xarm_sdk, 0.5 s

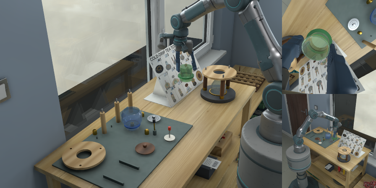R 584 -187 250, 1 1 -100, 86 50 1, 65. Base. Camera -190 1222 946, 52 -72 -46, -82 -57 -4
arm.set_servo_cartesian([584.4, -186.9, 250.0, 179.4, -0.1, 120.1])
arm.set_gripper_position(612)
base.move(0.0, 0.0, 0.0)

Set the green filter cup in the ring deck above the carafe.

arm.set_servo_cartesian([544.6, -327.0, 267.4, 179.8, 0.5, 120.2])
arm.set_gripper_position(556)
